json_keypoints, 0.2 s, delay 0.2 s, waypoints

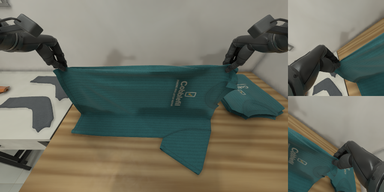R 507 -295 272, 22 0 -97, 97 0 22, 1, tips 14 35 125, 20 52 126, 2 51 126, -12 47 122, -28 48 109. L 510 288 272, 22 -1 -97, -97 0 -22, 0, tips 17 -39 124, 17 -54 126, 4 -49 125, -13 -47 122, -28 -48 110. Base. Head 0 35. Camera 164 0 464, 71 0 -70, 0 -100 0
{"right": {"points": [480.4, -294.9, 388.7, 497.0, -295.0, 269.4, 517.2, -295.0, 274.0], "thumb": [14.0, 35.5, 125.3], "index": [19.6, 51.9, 126.0], "middle": [2.3, 50.7, 126.4], "ring": [-12.4, 46.8, 121.7], "little": [-27.6, 48.4, 108.7]}, "left": {"points": [483.1, 289.1, 389.3, 500.2, 288.4, 270.1, 519.7, 288.4, 274.6], "thumb": [16.9, -39.1, 124.3], "index": [16.9, -54.2, 126.4], "middle": [4.2, -48.8, 124.8], "ring": [-12.6, -47.2, 121.6], "little": [-27.9, -48.4, 109.6]}, "base": [0.0, 0.0, 0.000], "head": [-0.001, 0.611]}

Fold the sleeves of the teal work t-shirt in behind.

{"right": {"points": [509.1, -295.2, 368.4, 527.4, -295.1, 249.3, 546.8, -295.0, 254.0], "thumb": [18.0, 64.9, 113.3], "index": [19.8, 35.7, 119.5], "middle": [4.4, 42.5, 122.0], "ring": [-12.4, 46.6, 121.6], "little": [-27.5, 48.4, 108.8]}, "left": {"points": [512.4, 288.7, 369.2, 530.2, 288.3, 250.1, 549.7, 288.5, 254.6], "thumb": [18.9, -65.8, 112.2], "index": [19.3, -34.6, 118.8], "middle": [4.9, -42.3, 121.6], "ring": [-12.5, -47.7, 121.6], "little": [-27.8, -49.3, 109.6]}, "base": [0.2, 0.0, 0.000], "head": [-0.003, 0.612]}
